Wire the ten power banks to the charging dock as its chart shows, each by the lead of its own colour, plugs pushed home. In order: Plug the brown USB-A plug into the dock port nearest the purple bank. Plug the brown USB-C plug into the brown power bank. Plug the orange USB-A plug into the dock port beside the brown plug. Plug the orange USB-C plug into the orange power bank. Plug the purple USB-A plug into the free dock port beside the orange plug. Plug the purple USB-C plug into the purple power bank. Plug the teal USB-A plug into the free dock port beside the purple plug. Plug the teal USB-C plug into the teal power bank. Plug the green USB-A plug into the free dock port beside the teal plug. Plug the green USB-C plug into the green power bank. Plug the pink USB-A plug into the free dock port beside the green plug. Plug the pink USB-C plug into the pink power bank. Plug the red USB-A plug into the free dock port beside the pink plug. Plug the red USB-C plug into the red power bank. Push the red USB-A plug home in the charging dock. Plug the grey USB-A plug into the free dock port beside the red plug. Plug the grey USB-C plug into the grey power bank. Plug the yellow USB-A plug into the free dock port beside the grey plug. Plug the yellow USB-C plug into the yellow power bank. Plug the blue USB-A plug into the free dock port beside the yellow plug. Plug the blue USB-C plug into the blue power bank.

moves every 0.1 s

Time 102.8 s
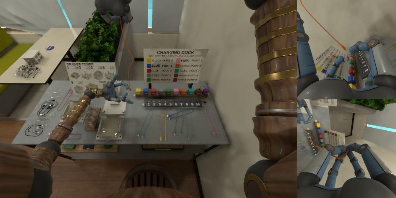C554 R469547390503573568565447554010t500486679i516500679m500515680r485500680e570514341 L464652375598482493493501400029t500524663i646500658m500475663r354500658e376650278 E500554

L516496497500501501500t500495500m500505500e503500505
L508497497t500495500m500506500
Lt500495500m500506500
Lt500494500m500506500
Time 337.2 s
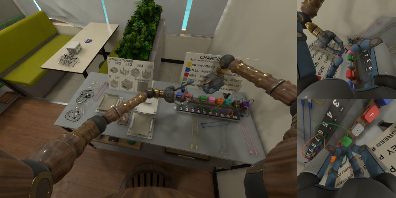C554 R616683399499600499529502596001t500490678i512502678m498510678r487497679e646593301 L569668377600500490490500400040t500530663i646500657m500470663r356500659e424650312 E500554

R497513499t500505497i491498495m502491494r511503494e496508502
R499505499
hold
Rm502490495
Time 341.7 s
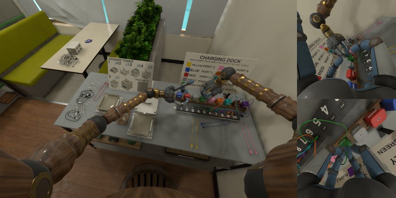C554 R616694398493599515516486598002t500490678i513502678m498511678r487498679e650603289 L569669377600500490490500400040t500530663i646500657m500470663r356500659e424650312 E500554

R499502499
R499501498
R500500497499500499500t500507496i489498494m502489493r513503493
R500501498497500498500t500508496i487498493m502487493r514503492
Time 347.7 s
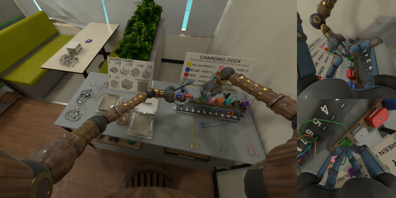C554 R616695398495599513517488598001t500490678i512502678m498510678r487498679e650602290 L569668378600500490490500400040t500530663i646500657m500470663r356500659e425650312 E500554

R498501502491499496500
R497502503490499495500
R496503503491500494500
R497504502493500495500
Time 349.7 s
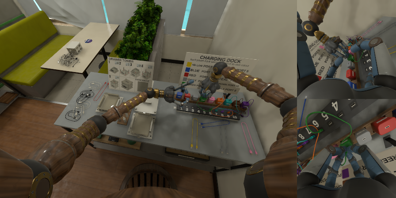C554 R616695400504600498497502600000t500490678i512502677m497510678r487497679e643597304 L569668378600500490490500400040t500530663i646500657m500470663r356500659e425650312 E500554

R498504499500499500500
R498504499
hold
hold
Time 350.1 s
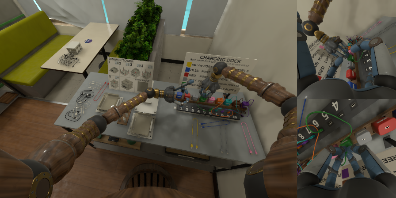C554 R616695400504600499496502600000t500490678i512502677m497510678r487497679e643596304 L569668378600500490490500400040t500530663i646500657m500470663r356500659e425650313 E500554

R499502498500514500500
R499500498500526500500
R499500499500523499500
R499501499500515499500
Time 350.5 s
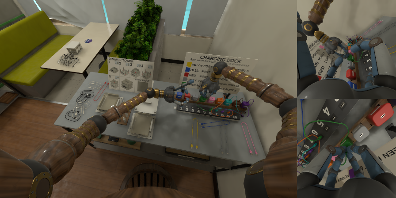C554 R616695399504600497525502597001t500490678i512502678m498510678r487497679e643598304 L569668378600500490490500400040t500530663i646500657m500470663r356500659e425650312 E500554

R499501499500510500500e496501504
R499502498500508500500
R499503499
R499504499500502500500
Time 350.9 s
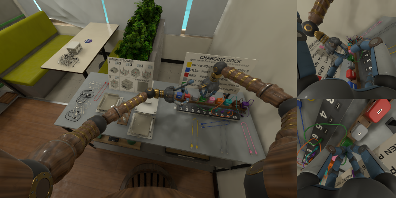C554 R616695400503600497533502594001t500490678i512501678m498510678r487498679e642599304 L569669378600500490490500400040t500530663i646500657m500470663r356500659e425650312 E500554

hold
hold
R499503499500497500500
R499501499500494500500
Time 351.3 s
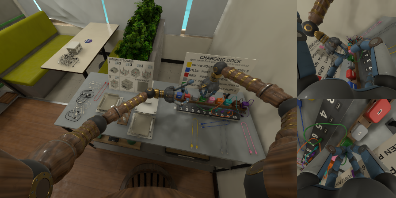C554 R616695400503600497531502595001t500490678i512501678m498510678r487498679e642599304 L569669378600500490490500400040t500530663i646500657m500470663r356500659e425650312 E500554

R499499498500492500500
R499497498500490500500
R499492499500490499500
R499487499500492499500
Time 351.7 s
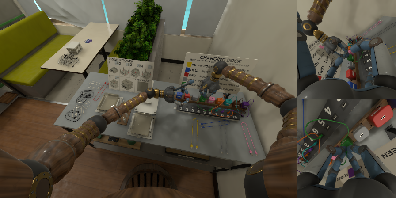C554 R615693399504600498517502598001t500490678i512502678m498510678r487498679e643597303 L569669377600500490490500400040t500530663i646500657m500470663r356500659e424650312 E500554

R499486499500496500500t500507496i488498494m502488493r513502492
R499488498t500506497i490498495m502490495r511502494
hold
R499497499
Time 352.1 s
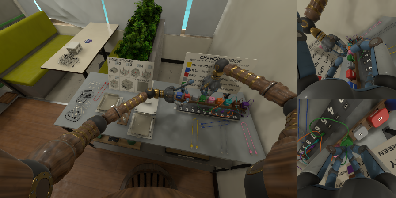C554 R616689399504600498515502599002t500490678i513501678m498511679r487498679e644595303 L569669377600500490490500400040t500530663i646500657m500470663r356500659e425650312 E500554

hold
hold
hold
R499501497506500500500e506502490
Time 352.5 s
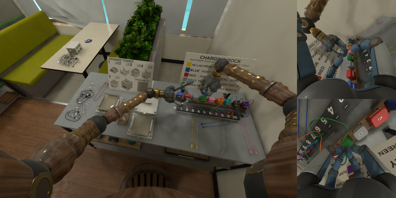C554 R615689399504600499515501599002t500490678i513501678m498511679r487498679e644595303 L569669377600500490490500400040t500530663i646500657m500470663r356500659e425650312 E500554

R499504496512501501500
R500508494514502504500t500507496i489499494m502489493r513502493
R500510494513501506500m502489494r512502494
R500509496508500504500i488499494m502488493r513502493
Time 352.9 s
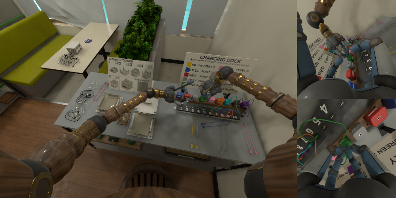C554 R616693399499599516517485597001t500490678i513502678m498511679r487498679e650601291 L569668377600500490490500400040t500530663i646500657m500470663r356500659e424650312 E500554

R499506498503500502500i490498494m502489494r512502493
R499502499
R500500498
R501500498499500499500i488498494m502488493r513502493
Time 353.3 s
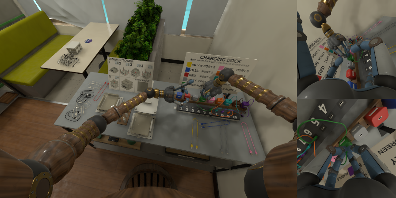C554 R616695398497598518518483597001t500490678i513502678m498511679r487498679e650603288 L569669378600500490490500400040t500530663i646500657m500470663r356500659e425650312 E500554

R500500498497500498500i489498495m502489494r512502494
R499500500494500496500
R498501502491499495500i488498494m502488493r513502493e487489530
R497502503491499495500t500509495i486498492m502486492r515502491
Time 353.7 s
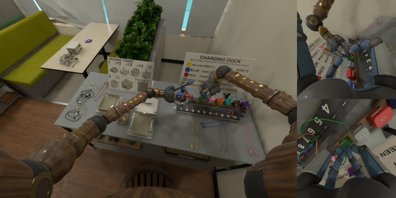C554 R616695399503600508516491598001t500490678i513502679m498511679r487498679e648600295 L569669378600500490490500400040t500530663i646500657m500470663r356500659e425650312 E500554

R496502503492500494500i485498491m502485491r516502490
R497503502494500495500
R498504501496500496500
hold
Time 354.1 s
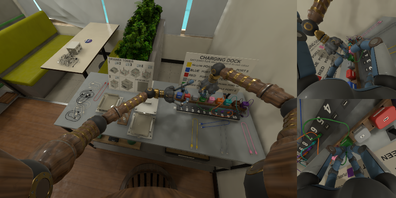C554 R615695400509600501516498599001t500490678i512502678m498510678r487497679e643597303 L569669378600500490490500400040t500530663i646500657m500470663r356500659e425650312 E500554

R499504499499500499500
R499503499
hold
hold
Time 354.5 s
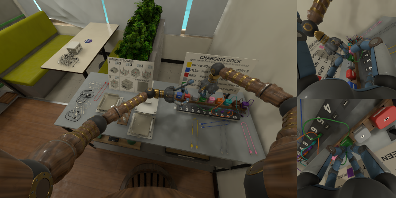C554 R615695400509600500516499599001t500490678i512502678m498510678r487497679e643597304 L569669378600500490490500400040t500530663i646500657m500470663r356500659e425650312 E500554

R499503499500500501500
R499504499
R499505498
R499507498
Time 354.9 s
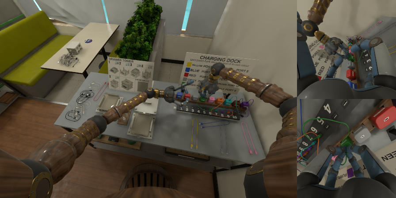C554 R616696400508600500516499599001t500490678i512502678m498510678r487497679e643598304 L569669378600500490490500400040t500530663i646500657m500470663r356500659e425650312 E500554

R499508499
R499508499
hold
hold
R499503499
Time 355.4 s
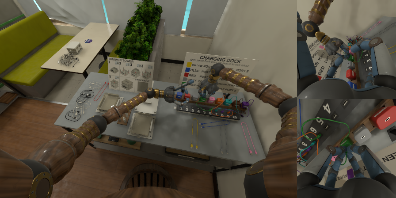C554 R616697400508600500516499599000t500490678i512502678m498510678r487497679e643598304 L569669378600500490490500400040t500530663i646500657m500470663r356500659e425650313 E500554

R499500499
R499499499
hold
hold
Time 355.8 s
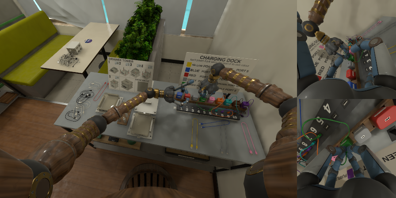C554 R615696399508600500516499599001t500490678i512502678m498510678r487497679e642598304 L569669378600500490490500400040t500530663i646500657m500470663r356500659e425650312 E500554

L499498495504500503500t500497500m500503500r498500498
Rt500500497i495498495m502496495r506503494 L500497490508501508500t500495500m500505500
R499498499t500485501i512498500m502514500r488503499 L501494485514502514500
R499496499t500475501i523499501m502528502r478503500 L502493480518503518500t500495500m500505500
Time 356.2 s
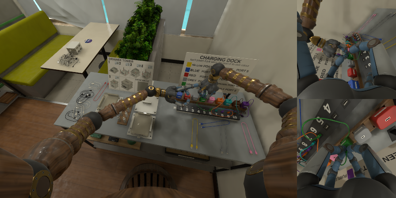C554 R615696399508600500516499599013t500482678i517500677m500515677r483499677e642598304 L570668373598517490488514402031t500525663i646500657m500474663r357500660e419646315 E500554

R498490499i525499502m501527502r474502502 L502494477520505519500t500499500m500502499e479462533
R498486498t500485500i518500501m500518501r482500501 L501494477520506519500m500501500e490465530
R499478498t500494500i508500501m500507500r492500501e503488503 L503493477519508520500t500498499m500503498e500470525
R500468499m500502500e504483502 L504493477519509522500t500493496i494500505m500510494r501500500e509463530
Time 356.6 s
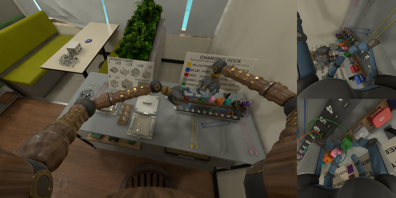C554 R615689399508600500516499599056t500462679i538500679m500538679r462500679e644595303 L571667363588547490471536411026t500523662i646500658m500477662r357500660e412631327 E500554

R500457497e506479501 L505494475519511523500t500501500i500499500m501500500r497500497
R498449493e508474499 L504493475519513523500t500497499i497500502m500505498r498500498
R497440490e510471496 L504493475518514523500t500502503i503500497m500497504r494500495
R496435486e510471494 L504493475516515523500t500499500i501500499m500501500r495500496
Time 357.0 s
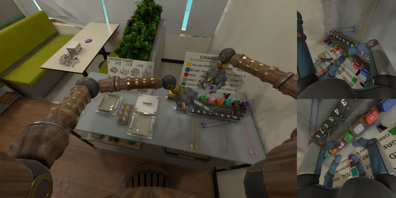C554 R615665396509600501516498599056t500462679i538500679m500538679r462500679e649583300 L572665353565576493442544432021t500521662i644500659m500481661r358500661e421608342 E500554

R491435485499499501500e508470495 L505493474514517523500t500501501i503500498m500497502
R484437486499498503500e505472498 L505494474513518523500m500498501r498500498
R472444489499496505500e500477504 L505495475511519524500
R460450492499493507500e496482509 L506495475510520524500r499500499
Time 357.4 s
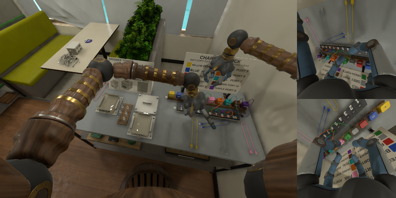C554 R605640391503600501511499599056t500462679i538500679m500538679r462500679e652571298 L574664343534594496413529459023t500521662i646500657m500479662r355500658e443587351 E500554

R452454494499491508500e493486513 L506495475508520524500
R449456494499491508500e491491515 L505496475506519523500
R448455493500491509500e490491516 L504496480503515519500
R448456493500491509500e490490517 L502497485502511513500
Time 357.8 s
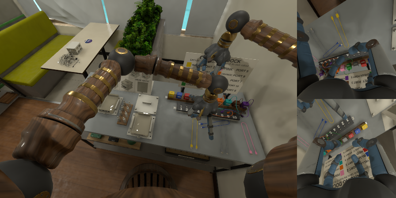C554 R586623389493600501499499600056t500462679i538500679m500538679r462500679e649565302 L575663335506600499402506483023t500521662i646500657m500479662r354500658e468574348 E500554

R448456494500491509500e488491518 L499499491501506507500e518498494
R447455495501491509500e487492518
R447456494501491509500e486493519 Le505502498
R448456493501491509500e484493520
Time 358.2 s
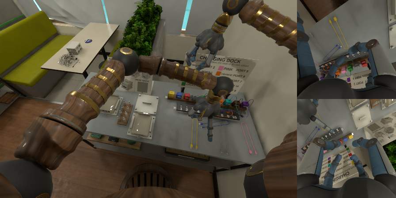C554 R562602386479598501484496599056t500462679i538500679m500538679r462500679e644560310 L575663333500600500401500488023t500521662i646500657m500479662r354500658e473573346 E500554

R449457493502491510500e483493520
R449457493502491510500e482493520
R449456493503491509500e480491521
R448456493503491509500e478489521 L499499499
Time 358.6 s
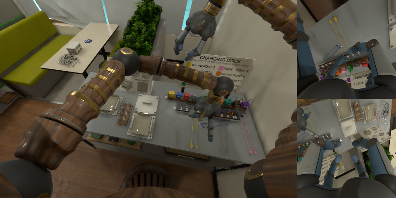C554 R542586384468595501473490596056t500462679i538500679m500538679r462500679e637555318 L575663333500600500401500488023t500521662i646500657m500479662r354500658e473573346 E500554

R448456494503491509500e477490521
R448456494503491510500e476492521
R449456494504491510500
R449457493504492509500
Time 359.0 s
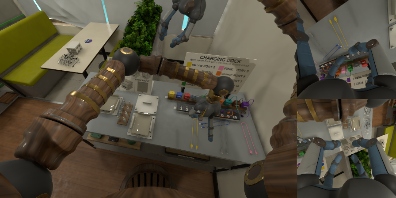C554 R518564382455589500461480590056t500462679i538500679m500538679r462500679e627548327 L575663333500600500401500488023t500521662i646500657m500479662r354500658e473573346 E500554

R449457493504492509500e472489519
R449457493505492509500e471488518
R449456493505493509500e470489517
R448457493505493510500e468490517
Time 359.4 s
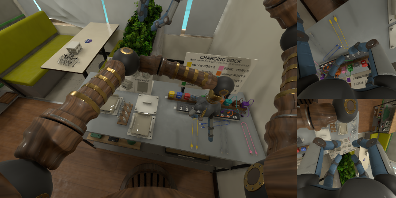C554 R495544379444583500454469584056t500462679i538500679m500538679r462500679e613541335 L575663333500600500401500488023t500521662i646500657m500479662r354500658e473573346 E500554

R449457493506492509500e466489516
R449457494506493509500e466489514
R450458493506494509500e465489513
R452460493506494509500e466489511
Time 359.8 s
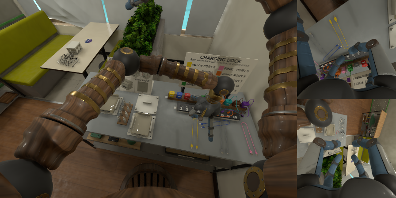C554 R474526377434575500450457575056t500462679i538500679m500538679r462500679e598535341 L575662333500600500401500488023t500521662i646500657m500479662r354500658e474573346 E500554

R462468494505495507500e473492508
R474478496504497506500e483497505
R487489498
R496496498
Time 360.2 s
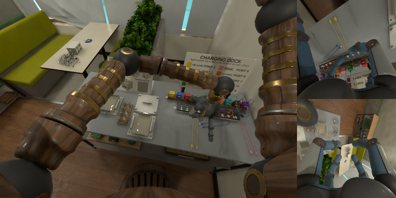C554 R465518376430571500450451571056t500462679i538500679m500538679r462500679e590531343 L576662333500600500401500488023t500521662i646500657m500479662r354500658e474573346 E500554

hold
hold
hold
R497500499500499500500
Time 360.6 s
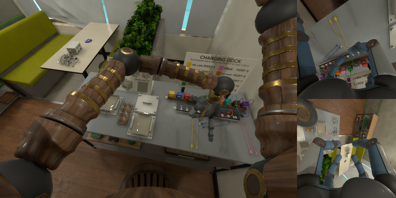C554 R464518376429571500451450571056t500462679i538500679m500538679r462500679e589531343 L575662333500600500401500488023t500521662i646500657m500479662r354500658e474573346 E500554

B500499499
B500492493
B500481484
B499470475
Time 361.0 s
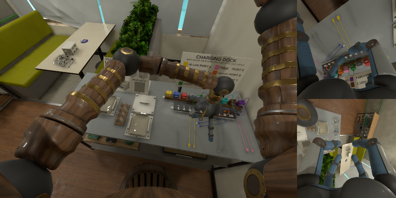C554 R465518376430571500450451571056t500462679i538500679m500538679r462500679e590531344 L577662333501600500401501488023t500521662i646500657m500479662r354500658e474573346 E500554

B498461467
B497454461
B497450457
B497449456
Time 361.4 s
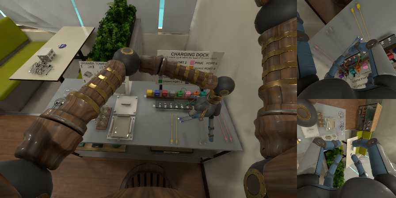C554 R465518376429571500450450571056t500462679i538500679m500538679r462500679e589531343 L576663332500600500401500488023t500521662i646500657m500479662r354500658e474573345 E500554

B497451457
R494500497 B497455460
B498461465
B498469473
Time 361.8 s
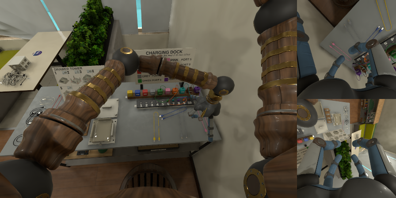C554 R464518375429570500450450571056t500462679i538500679m500538679r462500679e588531343 L574663332500600500401500488023t500521662i646500657m500479662r354500658e472573346 E500554

B499480482
B500491491
hold
hold
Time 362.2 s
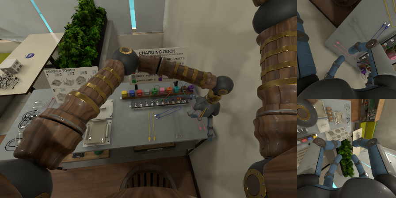C554 R463518376429571500450450571056t500462679i538500679m500538679r462500679e587531343 L574662333500600500401500488023t500521662i646500657m500479662r354500658e472572346 E500554

hold
hold
hold
hold
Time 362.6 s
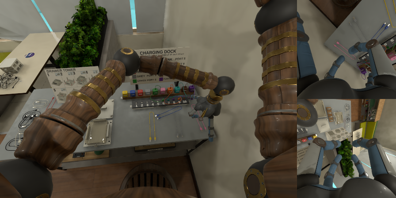C554 R465518376429571500450450571056t500462679i538500679m500538679r462500679e590531343 L576663333500600500401500488023t500521662i646500657m500479662r354500658e474573346 E500554

hold
hold
hold
L501505499
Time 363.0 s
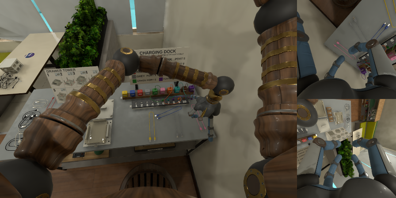C554 R464518376429571500450450571056t500462679i538500679m500538679r462500679e589531343 L575663333500600500401500488023t500521662i646500657m500479662r354500658e474573346 E500554

R500499498 L508513499
L515523499
L520531500
L521538500e524523486
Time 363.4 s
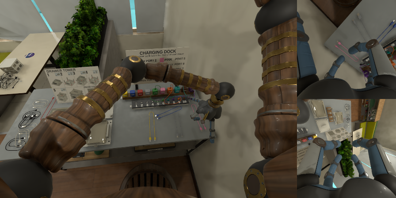C554 R465518376429571500450450571056t500462679i538500679m500538679r462500679e589531343 L583674333500600499401499488023t500521662i646500657m500479662r354500658e480579343 E500554

L521540500e525521484
L522539500e525522482
L522539500e527525479
L521538501e525524478
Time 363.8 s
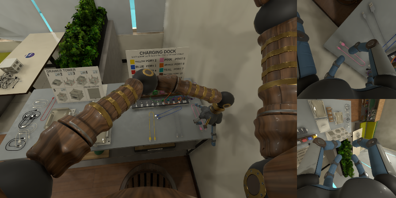C554 R465518376429571500450450571056t500462679i538500679m500538679r462500679e589531343 L593692334499600499401499488023t500521662i646500657m500479662r354500658e492589334 E500554

L520535501e524522477
L515526500e519518481
L509516499e512511487
L503507499
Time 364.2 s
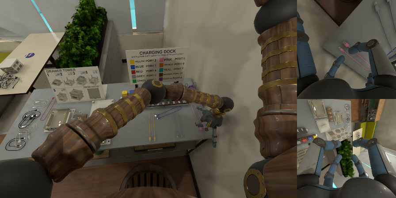C554 R465518376429571500450450571056t500462679i538500679m500538679r462500679e589531343 L598702334499600499401499488023t500521662i646500657m500479662r354500658e500596326 E500554

L500502499
hold
hold
hold
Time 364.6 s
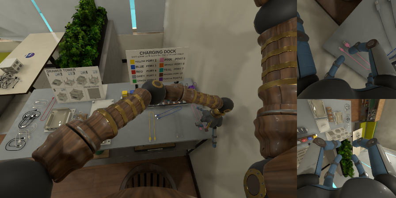C554 R464518376429571500450450571056t500462679i538500679m500538679r462500679e589531343 L599703334500600500401500488023t500521662i646500657m500479662r354500658e501596326 E500554

hold
hold
hold
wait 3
L500499498
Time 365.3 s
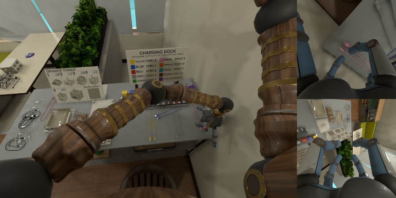C554 R464518376429571500450450571056t500462679i538500679m500538679r462500679e589531343 L599703334500600500401500488023t500521662i646500657m500479662r354500658e501596326 E500554

L501499498
hold
hold
hold
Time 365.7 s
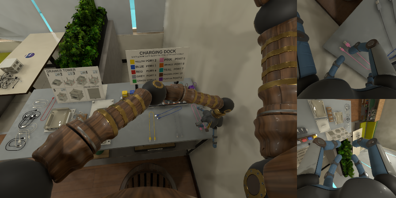C554 R465518376429571500450450571056t500462679i538500679m500538679r462500679e589531343 L599703334500600500401500488023t500521662i646500657m500479662r354500658e501596326 E500554

L499505498
L499512497
L499520495
L500525495500499500500
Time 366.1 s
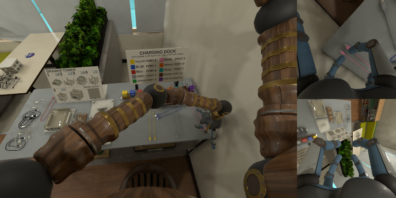C554 R465518376429571500450450571056t500462679i538500679m500538679r462500679e589531343 L600709333500600500401500488023t500521662i646500657m500479662r354500658e502600323 E500554

L500525495
L499521497
L499516498501500499500e505508491
L499511498e504505493
